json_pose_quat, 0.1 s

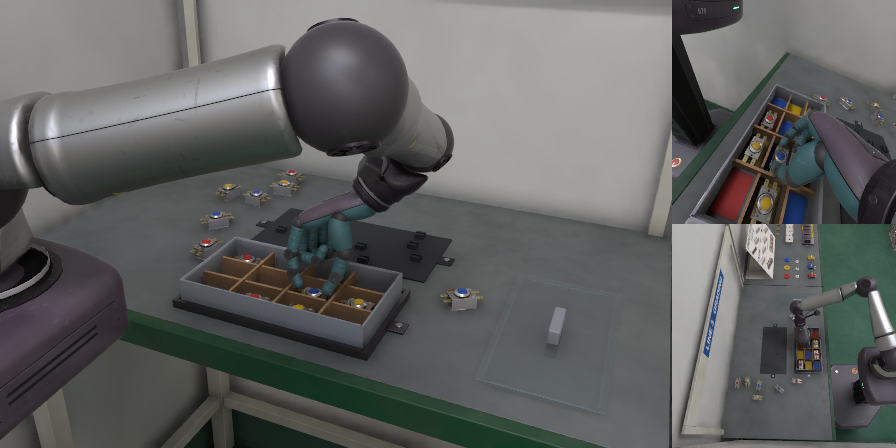R 388 -196 41, -34 3 -94, 6 100 1, 16, tips 15 25 124, 16 69 125, 6 43 74, -10 40 66, -21 39 59. Camera -325 -510 501, 84 33 -43, 37 -93 0
{"arm": {"position": [0.388, -0.196, 0.041], "rotation": [0.173, -0.030, -0.984, -0.009], "gripper": 0.016, "thumb": [0.015, 0.025, 0.124], "index": [0.016, 0.069, 0.125], "middle": [0.006, 0.043, 0.074], "ring": [-0.010, 0.040, 0.066], "little": [-0.021, 0.039, 0.059]}}

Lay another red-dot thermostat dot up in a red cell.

{"arm": {"position": [0.392, -0.184, 0.071], "rotation": [0.170, 0.015, -0.985, 0.001], "gripper": 0.017, "thumb": [0.015, 0.024, 0.124], "middle": [0.007, 0.043, 0.074], "ring": [-0.010, 0.040, 0.065], "little": [-0.022, 0.039, 0.059]}}
